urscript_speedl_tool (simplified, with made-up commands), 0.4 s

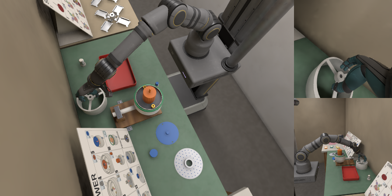R -221 728 297, 0 100 0, -97 1 -24, 48, tips 13 10 105, 20 69 105, 5 72 105. Base. Camera 804, 5 92 38, 100 -5 0

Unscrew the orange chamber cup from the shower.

speedl(in_tool([0.038, -0.121, -0.151, 0.00, 0.02, 0.68]), a=5)
rq_move(39)
set_thumb([0.000, -0.010, 0.000])
set_index([0.000, 0.011, 0.000])
set_middle([0.000, 0.002, 0.001])
set_base([0.000, 0.000, 0.000])
